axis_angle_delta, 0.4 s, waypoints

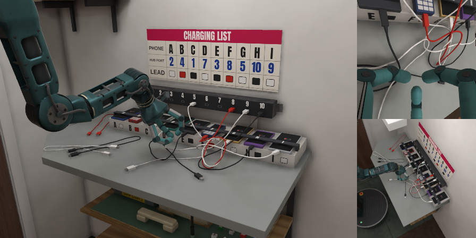R 511 14 78, 42 -38 -82, -32 -91 25, 22, tips 0 -19 137, 16 9 136, -17 10 136. Base. Camera -91 -786 491, 58 75 -33, 78 -62 -3

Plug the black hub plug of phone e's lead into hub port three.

position: -2.6 -5.5 -1.1; rotation: 0.08 0.09 -0.99 30.9; thumb: 0.0 0.0 0.0; index: 0.0 0.0 0.0; middle: 0.0 0.0 0.0
base: 0.0 0.0 0.0
